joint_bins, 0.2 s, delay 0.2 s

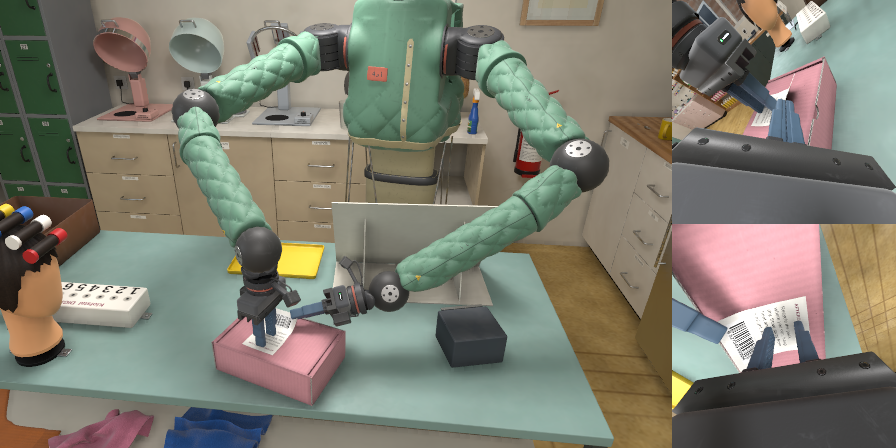R joints 79 23 -101 69 86 -73 -34, 930 -90 969, -1 -1 -100, 99 -15 -1, 29. L joints 71 32 -106 85 42 16 -22, 862 -47 984, 37 -90 -23, -65 -7 -75, 0. Torso joints 893. Base. Camera 1652 297 1638, -85 -27 -45, -30 95 0

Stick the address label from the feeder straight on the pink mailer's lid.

128 128 128 127 128 128 128 66 128 128 128 128 128 128 128 0 128 128 128 128
